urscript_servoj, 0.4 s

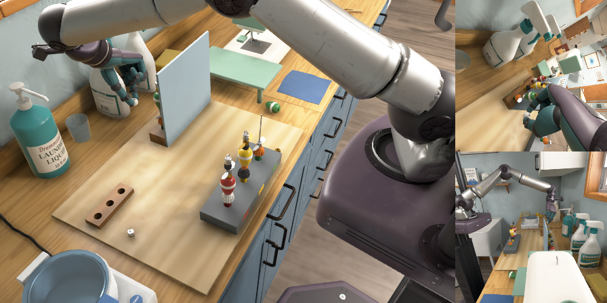R joints -31 59 -18 55 -18 82 83, 620 135 1071, -34 -6 -94, 41 -91 -9, 3, tips 15 33 124, 16 58 125, 7 45 66, -10 41 59, -21 40 54. Torso joints 815. Base. Camera 11 580 1608, 43 -57 -70, -79 -61 0
servoj([-0.5487, 1.0243, -0.3157, 0.9664, -0.3201, 1.4351, 1.4502])
rq_move(246)
set_thumb([0.015, 0.033, 0.124])
set_index([0.016, 0.058, 0.125])
set_middle([0.007, 0.045, 0.066])
set_ring([-0.010, 0.041, 0.059])
set_little([-0.021, 0.040, 0.054])
set_torso([0.815])
set_base([0.000, 0.000, 0.0000])

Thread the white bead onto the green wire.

servoj([-0.6867, 1.0275, -0.3255, 1.2445, -0.3584, 1.2302, 1.6202])
rq_move(255)
set_thumb([0.017, 0.039, 0.123])
set_index([0.017, 0.053, 0.124])
set_ring([-0.010, 0.041, 0.060])
set_base([0.000, 0.000, -0.0001])
